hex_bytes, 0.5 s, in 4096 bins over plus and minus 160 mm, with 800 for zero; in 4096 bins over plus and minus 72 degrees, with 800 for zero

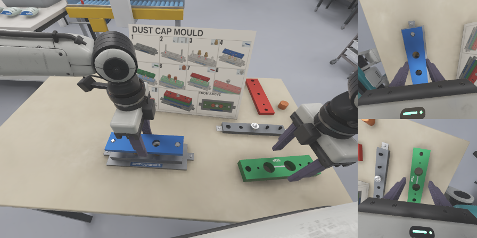R 296 406 179, 0 100 0, 7 0 -100, 78. L -98 386 229, 0 100 0, 6 0 100, 58. Base. Camera 467, 0 77 63, 100 0 0

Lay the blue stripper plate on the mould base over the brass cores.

8008008008008008006408017FC88D800800800A0F800800800
